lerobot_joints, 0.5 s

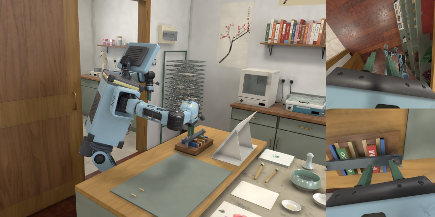R joints 96 52 -75 105 83 -96 98, 480 -275 124, -1 0 -100, -73 -68 0, 46. L joints 123 71 -84 131 105 -101 62, 342 307 241, 0 0 -100, 1 -100 0, 30. Torso joints 462. Base. Camera -266 -1772 742, 32 91 -26, 94 -33 4
{"right_j1.pos": 95.9, "right_j2.pos": 51.9, "right_j3.pos": -75.3, "right_j4.pos": 104.7, "right_j5.pos": 83.3, "right_j6.pos": -95.9, "right_j7.pos": 98.5, "right_grip.pos": 42, "left_j1.pos": 122.7, "left_j2.pos": 71.3, "left_j3.pos": -84.4, "left_j4.pos": 131.4, "left_j5.pos": 105.4, "left_j6.pos": -100.8, "left_j7.pos": 62.3, "left_grip.pos": 27, "t1.pos": 462.1, "forward.pos": 0.0, "left.pos": 0.0, "turn_left.pos": 0.0}

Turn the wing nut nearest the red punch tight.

{"right_j1.pos": 94.8, "right_j2.pos": 57.6, "right_j3.pos": -75.3, "right_j4.pos": 110.6, "right_j5.pos": 84.0, "right_j6.pos": -95.2, "right_j7.pos": 84.1, "right_grip.pos": 42, "left_j1.pos": 122.5, "left_j2.pos": 71.3, "left_j3.pos": -84.5, "left_j4.pos": 131.5, "left_j5.pos": 105.2, "left_j6.pos": -100.6, "left_j7.pos": 62.2, "left_grip.pos": 27, "t1.pos": 462.9, "forward.pos": 0.1, "left.pos": -0.2, "turn_left.pos": 0.0}
